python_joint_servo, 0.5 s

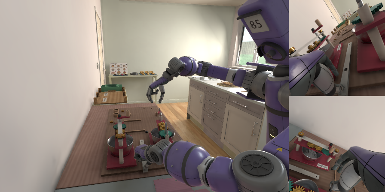R joints 118 58 -89 109 68 -74 55, 533 -220 274, 0 1 -100, 100 -1 0, 29, tips 15 25 124, 24 69 126, 7 69 125, -10 40 66. L joints 82 31 -85 78 80 -25 -12, 582 14 38, 15 -21 -97, -58 77 -26, 13, tips 15 -28 124, 15 -67 125, 6 -44 74, -9 -40 66. Torso joints 488. Base. Camera 519 630 542, 9 -96 -28, -100 -9 0
right.servo_j([2.056, 1.013, -1.551, 1.910, 1.190, -1.293, 0.957])
right.gripper.move(0.029)
right.move_thumb(0.015, 0.025, 0.124)
right.move_index(0.024, 0.069, 0.126)
right.move_middle(0.007, 0.069, 0.125)
right.move_ring(-0.010, 0.040, 0.066)
left.servo_j([1.427, 0.548, -1.478, 1.354, 1.390, -0.441, -0.215])
left.gripper.move(0.013)
left.move_thumb(0.015, -0.028, 0.124)
left.move_index(0.015, -0.067, 0.125)
left.move_middle(0.006, -0.044, 0.074)
left.move_ring(-0.009, -0.040, 0.066)
torso.move(0.488)
base.move(0.000, 0.000, 0.000)

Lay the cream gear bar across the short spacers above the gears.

right.servo_j([2.060, 1.013, -1.549, 1.911, 1.192, -1.296, 0.956])
left.servo_j([1.459, 0.584, -1.493, 1.430, 1.247, -0.460, 0.036])
left.gripper.move(0.023)
left.move_thumb(0.015, -0.021, 0.125)
left.move_index(0.015, -0.071, 0.125)
torso.move(0.487)
